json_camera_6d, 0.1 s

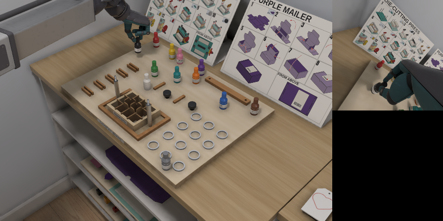R -103 -266 1437, 4 75 66, 83 -39 39, 0, tips 22 34 122, 21 61 122, 5 29 74, -9 31 82, -18 33 72. Base. Camera 868, -3 -74 -67
{"arm": {"position": [-0.103, -0.266, 1.437], "rotation": [-0.551, -0.538, 0.638, 0.834, -0.387, 0.394], "gripper": 0.000, "thumb": [0.022, 0.034, 0.122], "index": [0.021, 0.061, 0.122], "middle": [0.005, 0.029, 0.074], "ring": [-0.009, 0.031, 0.082], "little": [-0.018, 0.033, 0.072]}, "base": [0.000, 0.000, 0.000]}

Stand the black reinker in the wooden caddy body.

{"arm": {"position": [-0.100, -0.235, 1.389], "rotation": [-0.484, -0.566, 0.668, 0.875, -0.343, 0.343], "gripper": 0.000, "thumb": [0.022, 0.038, 0.120], "index": [0.021, 0.057, 0.121], "middle": [0.005, 0.029, 0.075], "ring": [-0.009, 0.031, 0.081], "little": [-0.018, 0.033, 0.072]}, "base": [0.000, 0.000, 0.000]}
